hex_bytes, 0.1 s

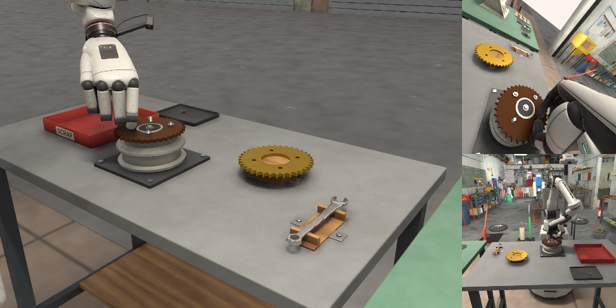R -225 329 911, 0 100 1, 36 1 -93, 0, tips 24 51 154, 26 79 156, 9 63 96, -14 58 85, -31 57 77. Base. Camera 409, -1 39 92, 100 1 0

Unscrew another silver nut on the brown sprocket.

801809800806801550FFF800800800800800800800800800800800800800800800800800800
